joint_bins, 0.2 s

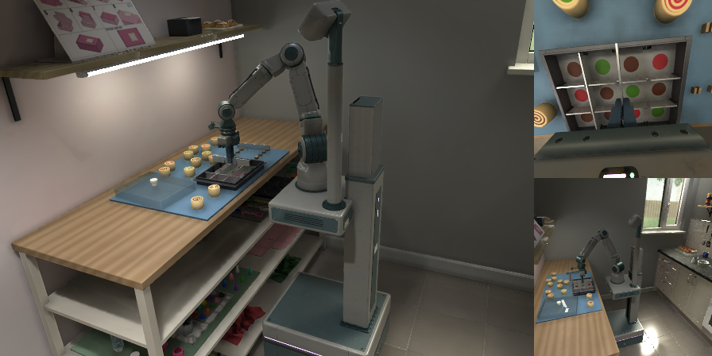R joints -127 -26 -109 125 -33 50 37, 437 43 82, 0 0 -100, 1 -100 0, 2. Torso joints 487. Base. Camera -559 1552 781, 44 -80 -40, -89 -46 -6

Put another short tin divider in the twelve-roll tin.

121 126 124 131 124 124 135 0 128 128 128 128
